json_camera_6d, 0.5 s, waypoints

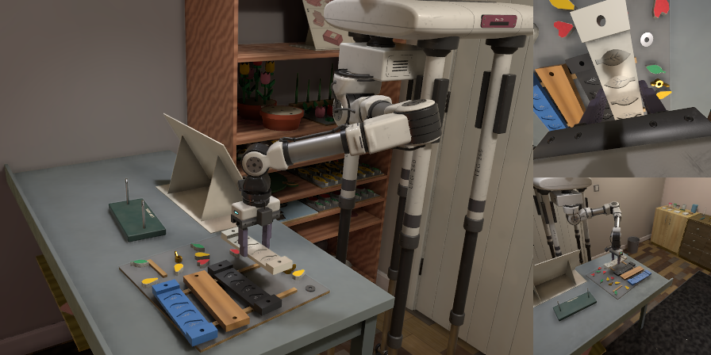R -29 169 1228, -3 94 35, 80 -19 58, 56. Base. Camera 677, 3 -94 -35
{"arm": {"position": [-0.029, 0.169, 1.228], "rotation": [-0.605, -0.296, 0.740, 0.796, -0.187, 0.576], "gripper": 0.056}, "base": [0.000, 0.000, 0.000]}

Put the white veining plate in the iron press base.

{"arm": {"position": [-0.167, 0.088, 1.332], "rotation": [-0.539, -0.311, 0.783, 0.842, -0.160, 0.516], "gripper": 0.047}, "base": [0.000, 0.000, 0.000]}
